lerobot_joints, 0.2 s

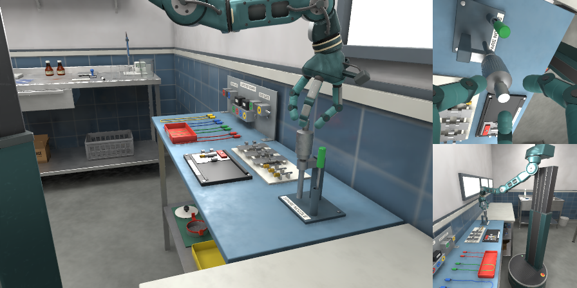R joints 57 51 45 4 -73 170, 382 -464 223, -20 21 -96, -65 71 29, 48, tips 0 -32 152, 28 16 152, -28 16 152. Torso joints 843. Base. Camera -304 -742 406, 74 59 -32, 62 -79 0
{"j1.pos": 56.9, "j2.pos": 51.0, "j3.pos": 45.3, "j4.pos": 3.7, "j5.pos": -73.2, "j6.pos": 170.1, "grip.pos": 32, "thumb_x.pos": 0.0, "thumb_y.pos": -32.1, "thumb_z.pos": 152.3, "index_x.pos": 28.0, "index_y.pos": 16.1, "index_z.pos": 152.4, "middle_x.pos": -27.9, "middle_y.pos": 16.1, "middle_z.pos": 152.4, "t1.pos": 843.1, "forward.pos": 0.0, "left.pos": 0.0, "turn_left.pos": 0.0}

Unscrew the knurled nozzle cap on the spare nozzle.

{"j1.pos": 56.8, "j2.pos": 52.2, "j3.pos": 37.2, "j4.pos": 3.9, "j5.pos": -66.1, "j6.pos": 169.8, "grip.pos": 32, "thumb_x.pos": 0.0, "thumb_y.pos": -32.3, "thumb_z.pos": 152.9, "index_x.pos": 28.3, "index_y.pos": 16.2, "index_z.pos": 152.5, "middle_x.pos": -28.3, "middle_y.pos": 16.1, "middle_z.pos": 152.5, "t1.pos": 843.1, "forward.pos": 0.2, "left.pos": 0.0, "turn_left.pos": 0.0}
